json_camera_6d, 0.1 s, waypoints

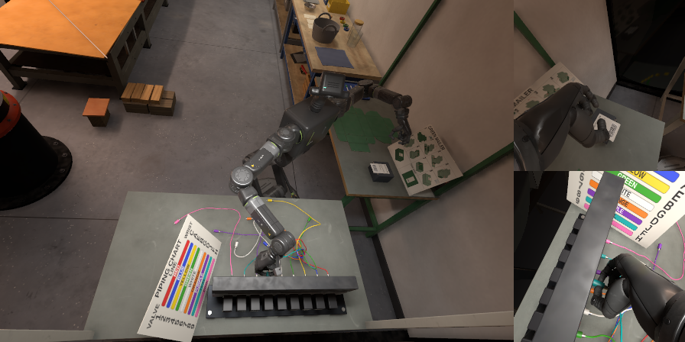R 49 445 1006, 26 79 55, -95 11 29, 2, tips 19 34 106, 19 56 108, 7 45 63, -10 43 56, -22 42 51. L 797 -167 1358, -36 74 57, -77 -58 26, 14, tips 17 -27 106, 17 -68 108, 6 -44 74, -10 -41 66, -21 -39 60. Base. Camera 2057, 15 -56 -81
{"right": {"position": [0.049, 0.445, 1.006], "rotation": [-0.163, 0.599, -0.784, -0.952, 0.115, 0.285], "gripper": 0.002, "thumb": [0.019, 0.034, 0.106], "index": [0.019, 0.056, 0.108], "middle": [0.007, 0.045, 0.063], "ring": [-0.010, 0.043, 0.056], "little": [-0.022, 0.042, 0.051]}, "left": {"position": [0.797, -0.167, 1.358], "rotation": [-0.525, 0.348, -0.777, -0.772, -0.579, 0.262], "gripper": 0.014, "thumb": [0.017, -0.027, 0.106], "index": [0.017, -0.068, 0.108], "middle": [0.006, -0.044, 0.074], "ring": [-0.010, -0.041, 0.066], "little": [-0.021, -0.039, 0.060]}, "base": [0.000, 0.000, 0.000]}

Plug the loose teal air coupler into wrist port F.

{"right": {"position": [0.049, 0.447, 1.003], "rotation": [-0.259, 0.573, -0.778, -0.939, 0.038, 0.341], "gripper": 0.000, "thumb": [0.021, 0.050, 0.098], "index": [0.021, 0.043, 0.100], "middle": [0.007, 0.045, 0.063], "ring": [-0.010, 0.041, 0.057], "little": [-0.021, 0.041, 0.051]}, "left": {"position": [0.797, -0.168, 1.359], "rotation": [-0.518, 0.351, -0.780, -0.776, -0.575, 0.257], "gripper": 0.014, "thumb": [0.017, -0.026, 0.106], "index": [0.017, -0.068, 0.108], "middle": [0.006, -0.044, 0.073], "ring": [-0.010, -0.040, 0.065], "little": [-0.021, -0.039, 0.059]}, "base": [0.000, 0.000, 0.001]}
